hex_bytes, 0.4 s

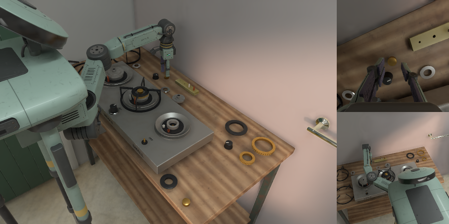R -4 793 1266, 0 100 0, 27 0 -96, 42. Base. Camera 840, 1 65 76, 100 -1 0

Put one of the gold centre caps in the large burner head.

8077F18EC800800800A5F800800800
